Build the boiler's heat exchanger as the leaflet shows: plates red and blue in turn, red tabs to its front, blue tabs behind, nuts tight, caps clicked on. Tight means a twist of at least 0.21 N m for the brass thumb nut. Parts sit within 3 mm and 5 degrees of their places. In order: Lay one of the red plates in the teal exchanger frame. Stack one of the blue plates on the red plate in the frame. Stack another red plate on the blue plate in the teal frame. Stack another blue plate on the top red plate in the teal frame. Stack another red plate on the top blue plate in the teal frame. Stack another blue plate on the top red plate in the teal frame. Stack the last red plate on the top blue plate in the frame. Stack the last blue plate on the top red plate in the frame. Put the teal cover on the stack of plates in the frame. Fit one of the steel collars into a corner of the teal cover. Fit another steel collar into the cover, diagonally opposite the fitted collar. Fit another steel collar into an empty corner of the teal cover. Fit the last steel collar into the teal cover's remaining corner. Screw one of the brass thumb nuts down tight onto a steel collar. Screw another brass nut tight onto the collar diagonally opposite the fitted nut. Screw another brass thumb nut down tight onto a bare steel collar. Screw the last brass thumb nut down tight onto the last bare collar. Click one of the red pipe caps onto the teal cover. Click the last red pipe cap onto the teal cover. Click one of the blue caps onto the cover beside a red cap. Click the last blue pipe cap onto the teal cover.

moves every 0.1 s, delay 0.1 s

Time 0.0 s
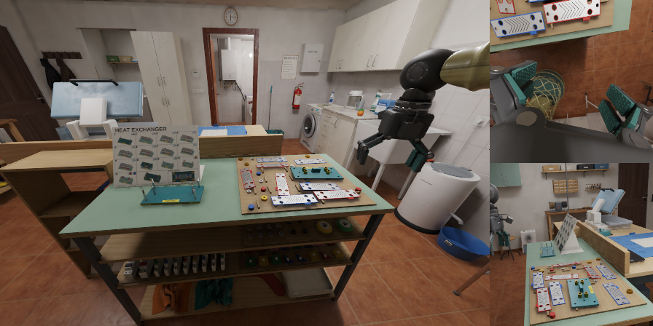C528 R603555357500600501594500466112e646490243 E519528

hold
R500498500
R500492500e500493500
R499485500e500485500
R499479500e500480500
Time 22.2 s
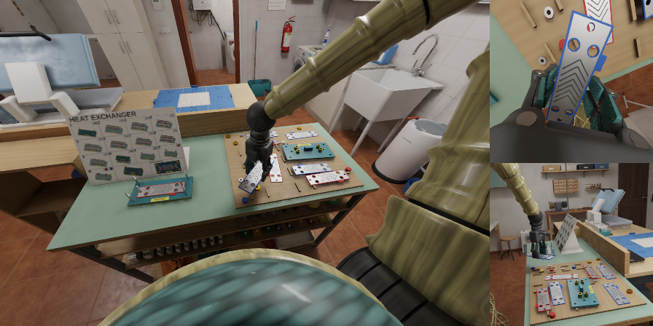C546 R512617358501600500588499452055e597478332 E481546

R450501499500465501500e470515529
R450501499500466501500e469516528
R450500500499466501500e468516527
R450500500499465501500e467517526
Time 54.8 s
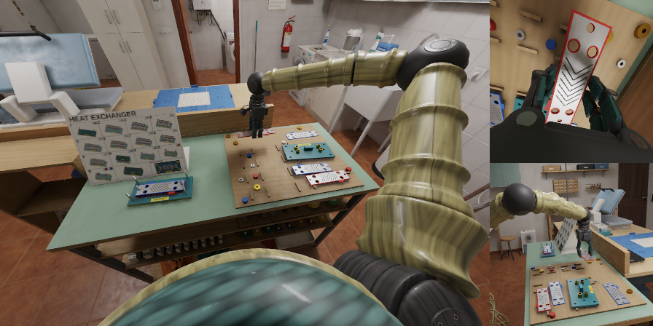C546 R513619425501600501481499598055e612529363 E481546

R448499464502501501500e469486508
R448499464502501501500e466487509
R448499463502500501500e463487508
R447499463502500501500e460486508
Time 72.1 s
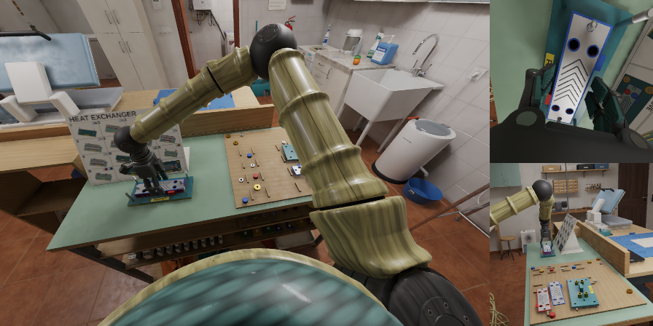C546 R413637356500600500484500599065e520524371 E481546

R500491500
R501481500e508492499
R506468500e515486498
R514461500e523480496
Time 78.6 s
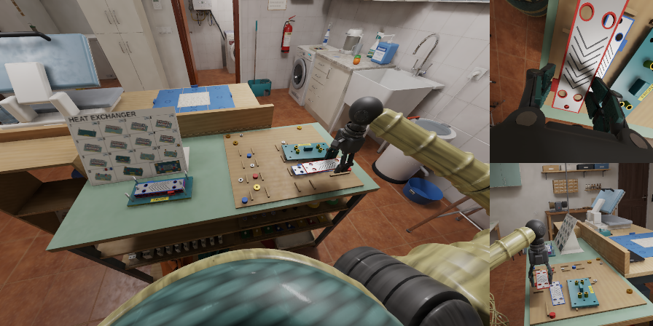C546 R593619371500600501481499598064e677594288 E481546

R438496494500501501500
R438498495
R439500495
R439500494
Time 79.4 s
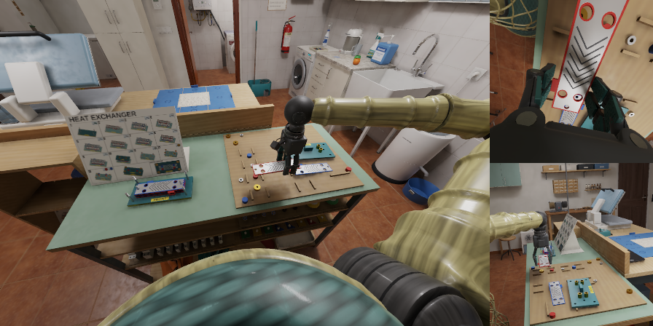C546 R540618367501600501482500598064e657549330 E481546

R438500495
R439499495e444467539
R439499494e441474537
R438499494e438477534
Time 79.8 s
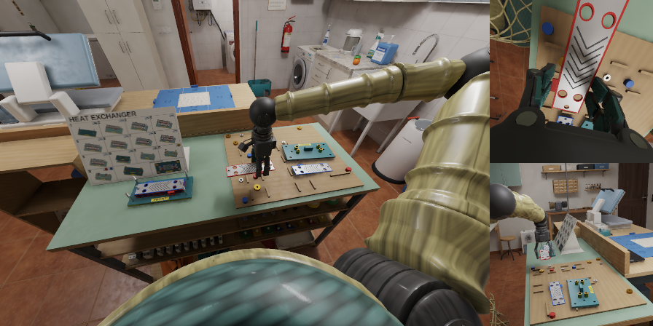C546 R514617364501600501483500599064e632530349 E481546

R438500495500501501500e437480530
R438500495e436483526
R438500494e437486523
R438500494e437489520
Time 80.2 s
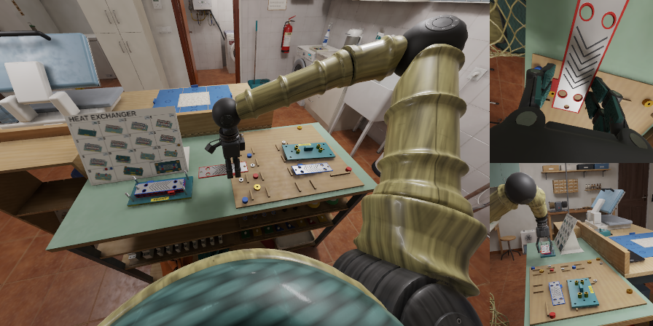C546 R487617362501600500484500599064e604520363 E481546

R438500495e438492516
R438500495e438495513
R439500494500501501500e439497510
R438500494e440499507
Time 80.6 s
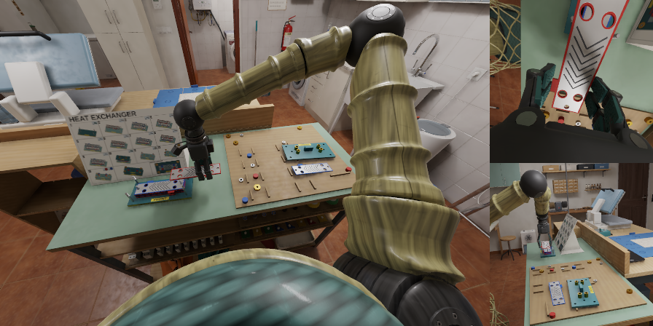C546 R460618360501600500484500599064e575516370 E481546

R438500495e440500504
R439501495e442503502
R445506495e447507501
R453513496e454510501
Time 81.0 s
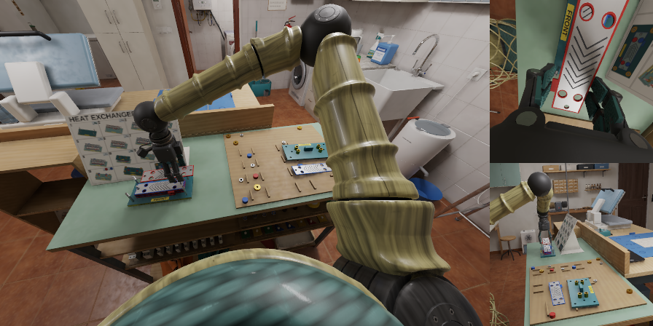C546 R434618357501600500485500599064e548516372 E481546

R470516498
R486516499
R496510500
R499503500
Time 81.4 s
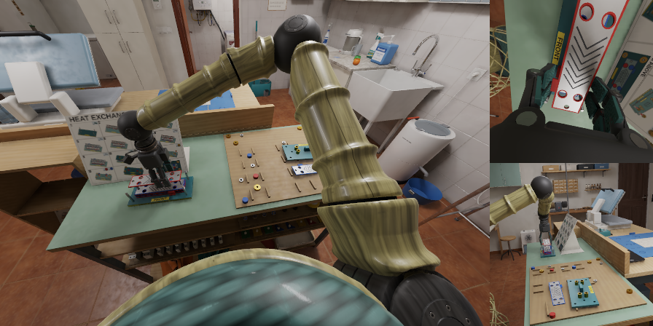C546 R423625356501600500485500599064e533521373 E481546

hold
hold
R500506500
R500513500499501501500
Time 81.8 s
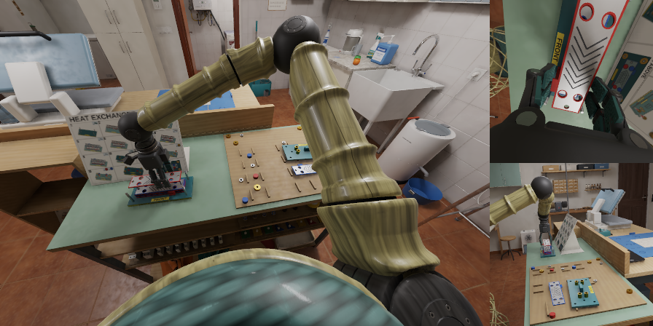C546 R423625356500600500485500599064e533521373 E481546

R500516500e498511504
R500515500e498511504
R500513500
R500511499
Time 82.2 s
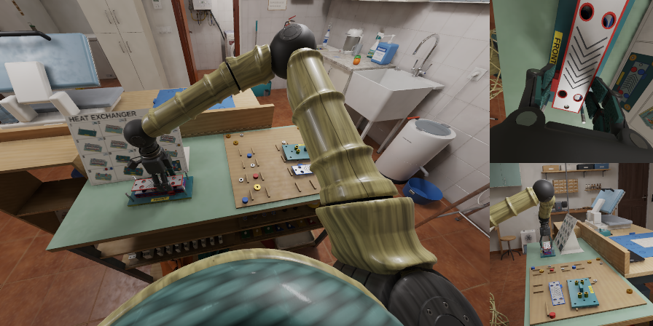C546 R423632356500600499485501599064e532524374 E481546

R500511500
R500510500
hold
R500501500
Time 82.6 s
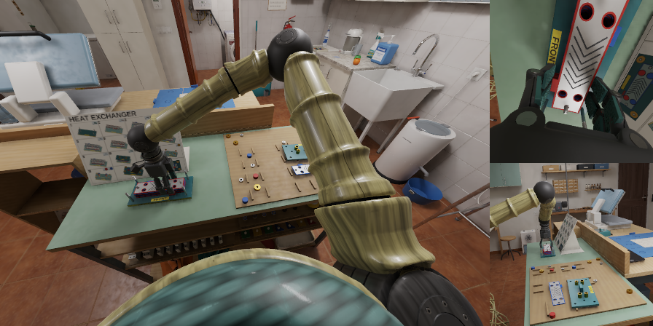C546 R423636356500600500485500599064e531526375 E481546

hold
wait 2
R500501500500500500510
hold
hold
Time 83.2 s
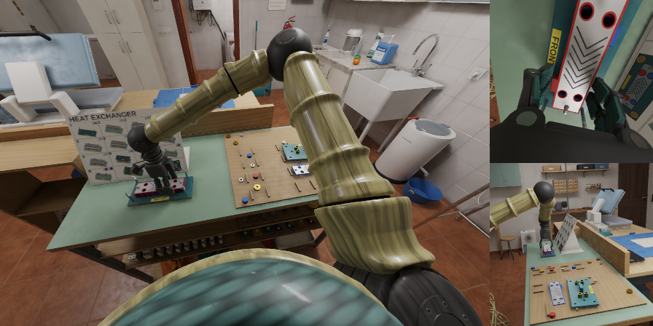C546 R423637356500600500485500599074e530526375 E481546

hold
R499498499
R499491499e503498500
R501481500e507494499
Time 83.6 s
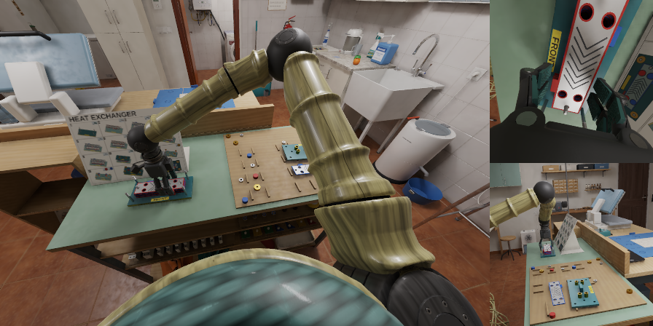C546 R423636356500600500485500599074e530526375 E481546

R507468501e514485496
R515460502e524479494
R532466505e540482497
R549478509e555488499
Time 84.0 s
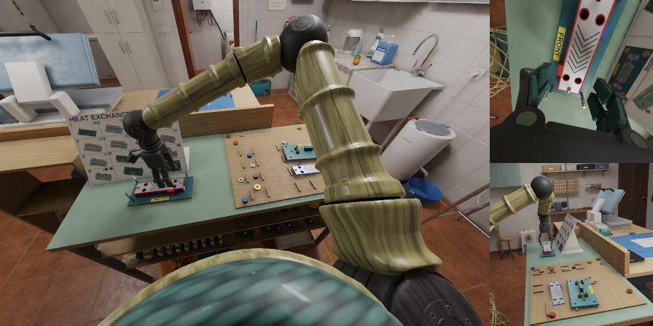C545 R428622357499600500485500599074e537520373 E481546

R559490511499499501500e562495499
R561498511e564500498
R561501511e564503496
R560501511500500500500e564505492
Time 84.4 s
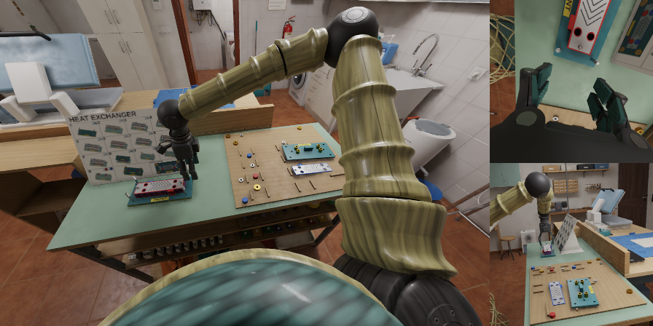C546 R453618362498600499484500599074e563518372 E481546

R561501511500499500500e565507489
R562500511500499500497e565510486
R561500511e565512483
R561501511e564514479
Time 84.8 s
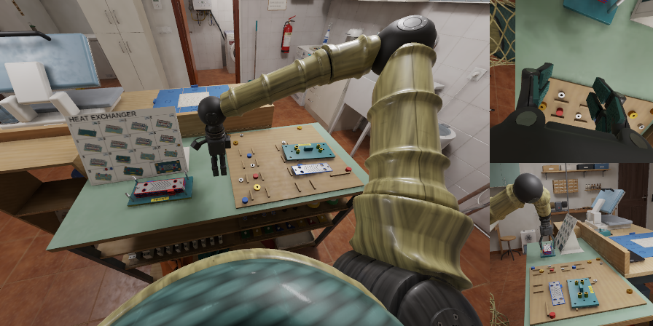C546 R480618367496600500484500599071e592521368 E481546

R561501511499500500500e564517475
R561500510499499500500e563520472
R561500511e561523469
R561501511e559526466
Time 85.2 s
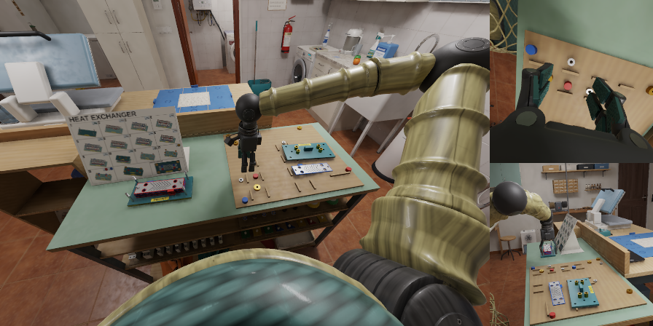C546 R506618371495600499483500598071e621529357 E481546

R561501511500500500500e557529462
R561500511e553531460
R561501511e549534459
R560501511500499499500e543537459
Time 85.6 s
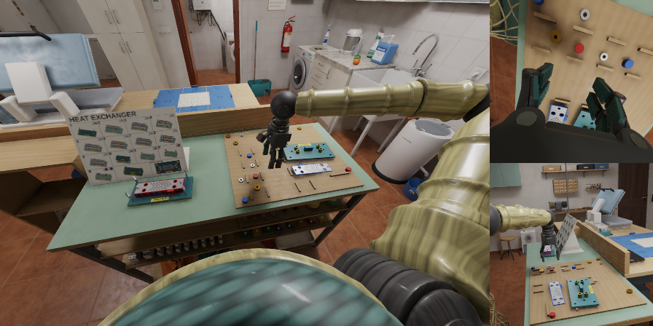C546 R533618377494600499482500598071e647542340 E481546

R560501511e540541458
R561501511500500500497e535542457
R561500511e530542458
R560501511500499499500
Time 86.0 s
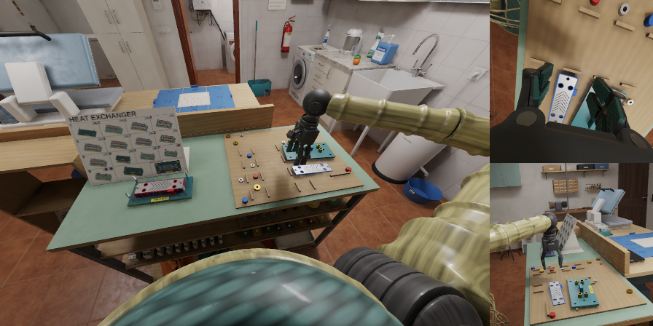C546 R560618381492600499482499598068e665560321 E481546

R554507510499499499500
R546513509
R530517506500500499500
R514518502
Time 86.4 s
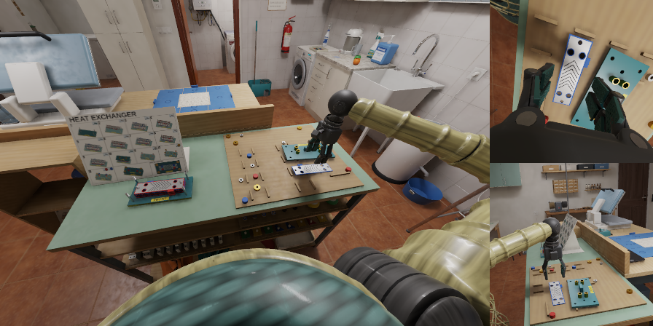C546 R582622386492600498481500598068e673576306 E481546

R504511501
hold
hold
hold
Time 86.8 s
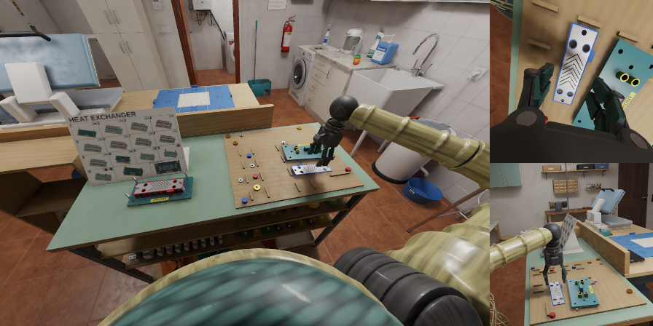C546 R584626386493600499481500598068e674579303 E481546

R500500499
hold
R500503500
R498509500
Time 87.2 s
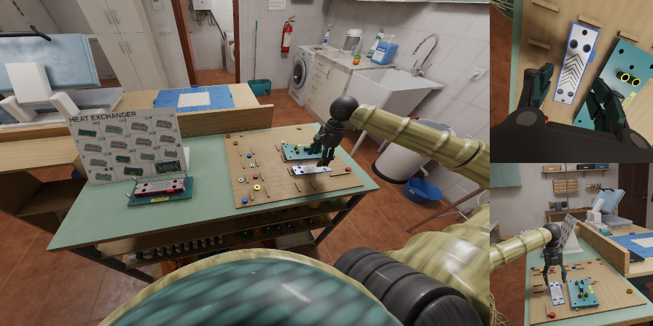C546 R584626386493600499481500598068e674579303 E481546

R497517500
R497525500501500501500
R498526499
R498521499
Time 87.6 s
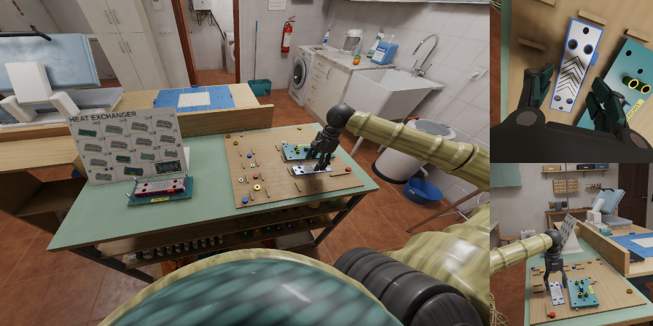C546 R584635386492600499481499598068e675579303 E481546

R498514500
R498509500
R498505499
R499502499
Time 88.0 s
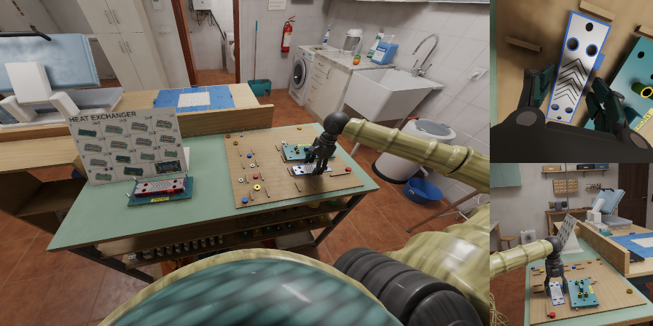C546 R583641386492600499481499598068e675580303 E481546

hold
R500500500500500500478
hold
hold
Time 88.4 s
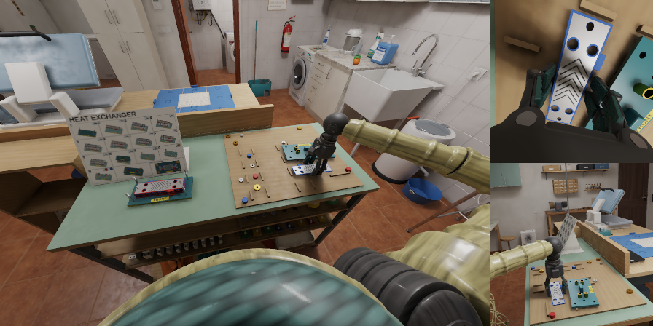C546 R583641386492600499481499598056e675580303 E481546

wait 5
R499499499
hold
hold
R499491499
R499480499
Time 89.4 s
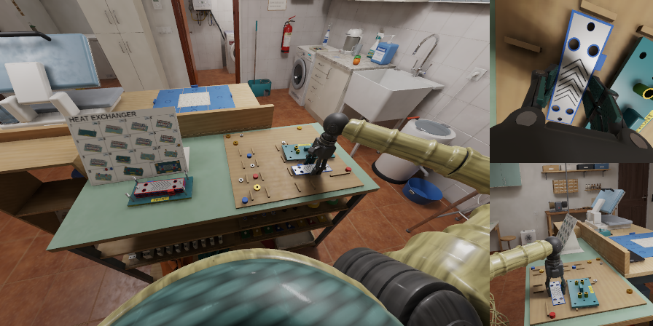C546 R583641386492600499481499598055e675580303 E481546

R497467499
R493457499
R477457496
R460464494499500499500
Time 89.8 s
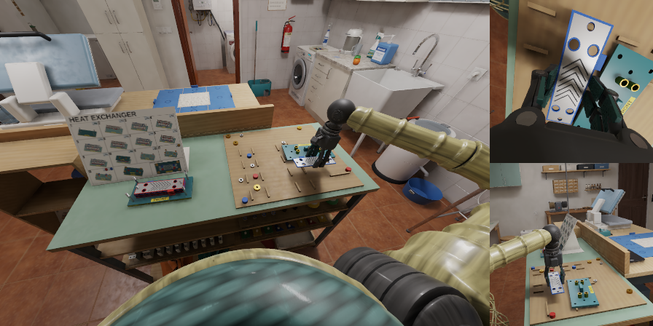C546 R581626385492600500481499598055e674579304 E481546

R448477492
R441489491500501499500
R438496489
R439499489500500500500
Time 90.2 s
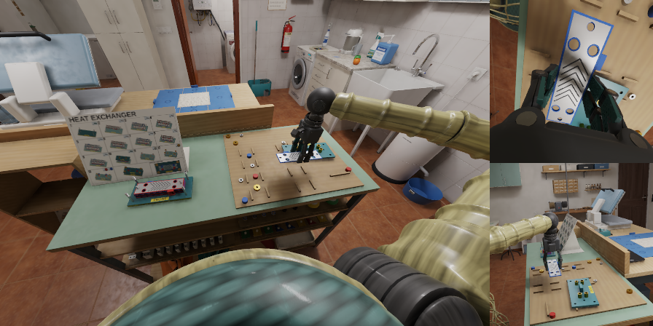C546 R558617382494600499482500598055e667562319 E481546

R440500490500500500500
R439500491e457463542
R438500490e453467541
R439500490500500500500e451468539
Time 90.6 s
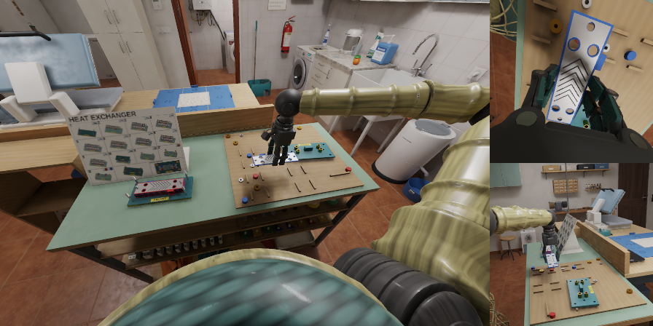C546 R531617377495600499482500598055e649542337 E481546

R440499490e446470537
R439500490500501500500e443474535
R438500490e441477532
R438500490e439480529
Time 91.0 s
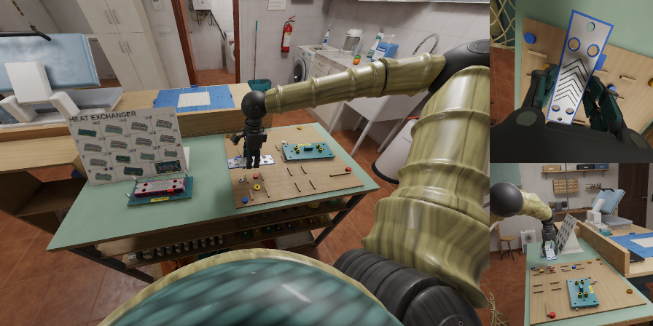C546 R505617373497600499483500599055e625529354 E481546

R439499490e438482525
R439500490501500500500e437485523
R439500490e436489520
R439500490500501500500e436491516
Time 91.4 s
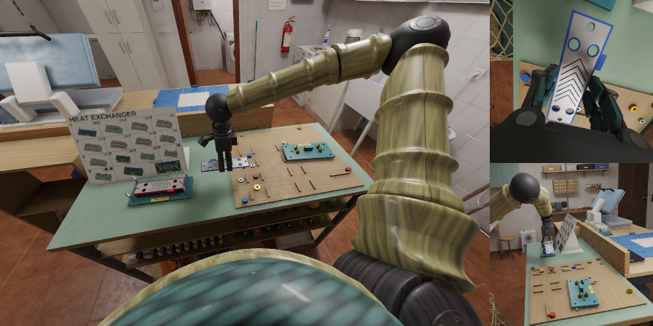C546 R479617369498600500483500599055e598521366 E481546

R439500490e437493513
R439500490e437495510
R439500490500500500500e437497507
R438500490e437500504
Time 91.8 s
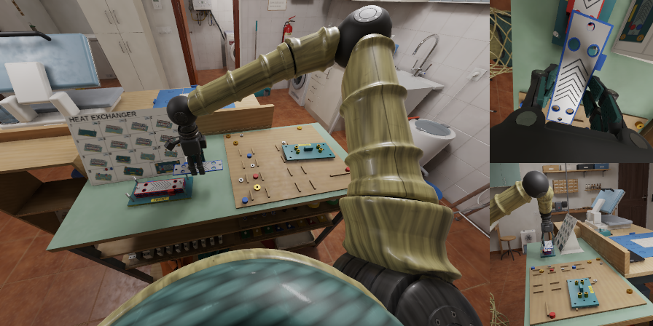C546 R452617364499600500484500599055e569517371 E481546

R438501490e438502501
R440502491501501500500e440503499
R446507492e445507498
R454513492e453510498
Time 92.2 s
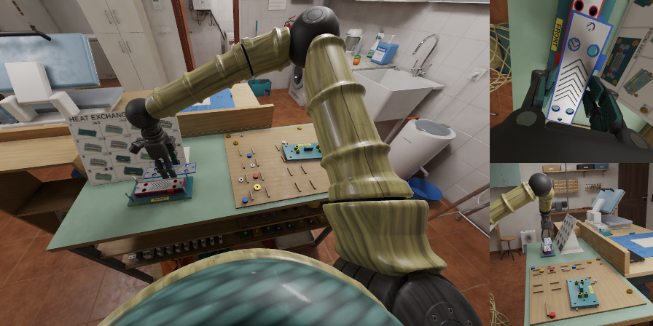C546 R426618360500600500485500599055e542517372 E481546

R470516495e469511500
R486516498
R496511499
hold
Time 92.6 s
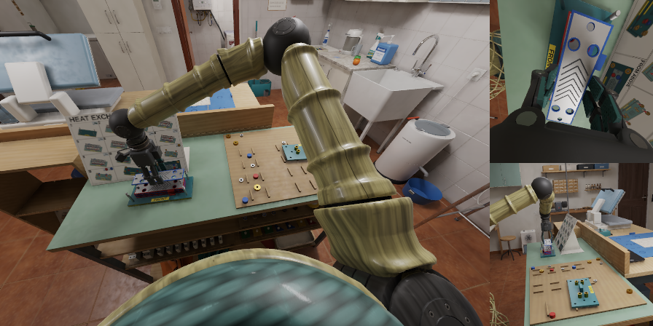C546 R415624358500600500485500599055e527522372 E481546

hold
hold
R496503495
R493506491
R494512493
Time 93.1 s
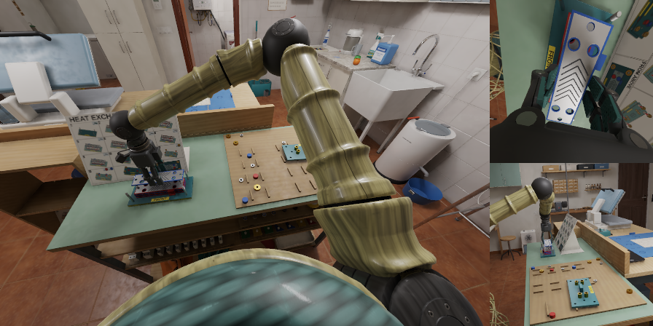C546 R415625358499600500485500599055e526522372 E481546

R497517497e493510502
R500516500e496511503
R501512500e497507502
R500509500e496504501
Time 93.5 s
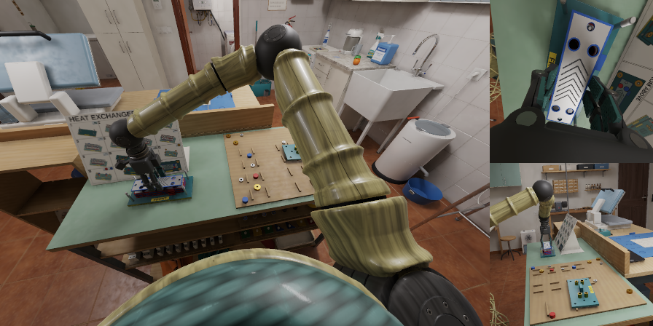C546 R413631356500600500485500599055e523525372 E481546

R499509500e497506502
R500506500e498504501
hold
hold
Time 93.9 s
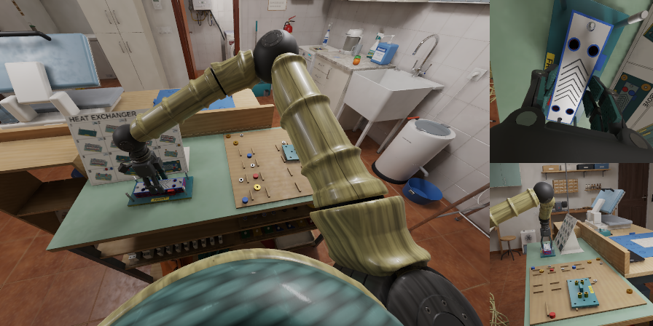C546 R413635356499600500485500599055e522527373 E481546

R500500500
hold
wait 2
R500500500500500500510
hold
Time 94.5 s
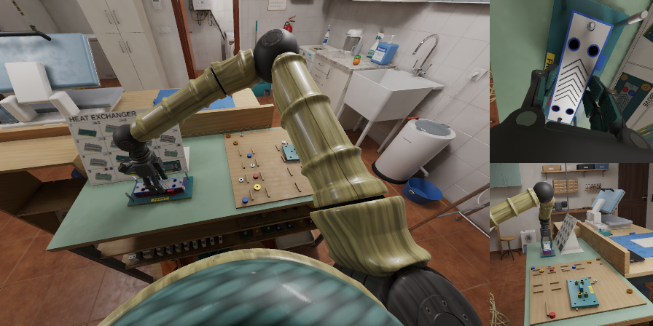C546 R413635356499600500485500599056e522527373 E481546

hold
hold
R500497499
R500489499
R501478500
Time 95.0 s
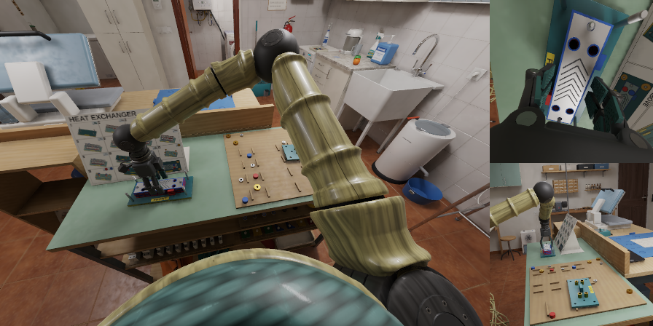C546 R413634356499600500485500599065e522526373 E481546

R504464501500502500500e512484496
R513458504500507500497e521479495
R530463510500516499500e534475495
R544473515500523500496e546476495
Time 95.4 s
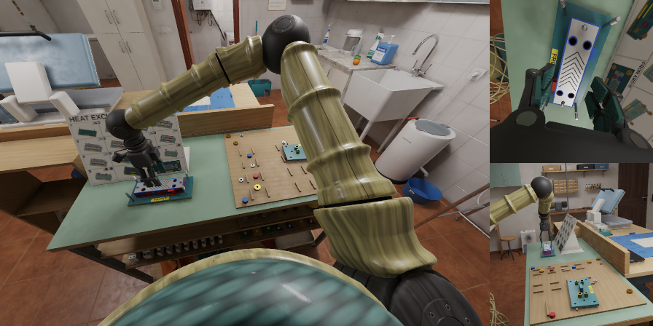C546 R416621357499600501490499599064e528519371 E481546

R553486519500528500500e552481496
R557496520499530500500e553485496
R557500520499531499500e552487494
R558500520500531499496e551489492
